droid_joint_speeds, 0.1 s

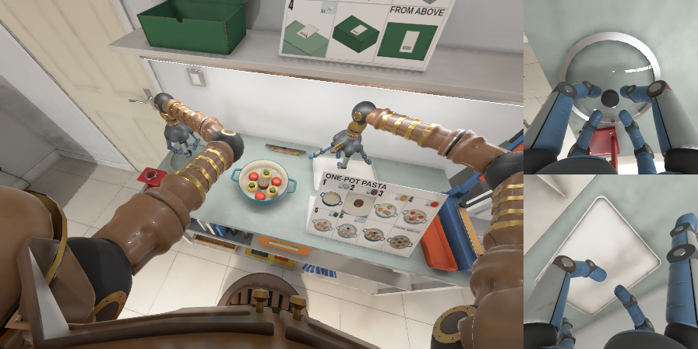R joints 44 82 -102 86 82 -78 43, 751 -275 111, 0 0 -100, 100 1 0, 27, tips 0 -24 163, 137 0 165, 0 23 163, -143 0 160. L joints -14 68 86 74 -68 -88 60, 736 522 81, -1 0 -100, 51 -86 0, 54, tips 0 37 179, 36 0 179, 0 -37 179, -37 0 179. Torso joints 444. Base. Camera 111 10 818, 58 9 -81, 15 -99 0

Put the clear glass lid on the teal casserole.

[0.00, 0.00, 0.00, 0.01, 0.00, 0.00, 0.00, 0.86, 0.000, 0.000, 0.000, 0.000, 0.000, 0.000, 0.000, 0.000, 0.000, 0.000, 0.000, 0.000, 0.03, -0.08, 0.03, -0.10, 0.07, 0.09, 0.05, 0.72, 0.000, 0.000, 0.000, 0.000, 0.000, 0.000, 0.000, 0.000, 0.000, 0.000, 0.000, 0.000, 0.000, 0.000, 0.000, 0.00]
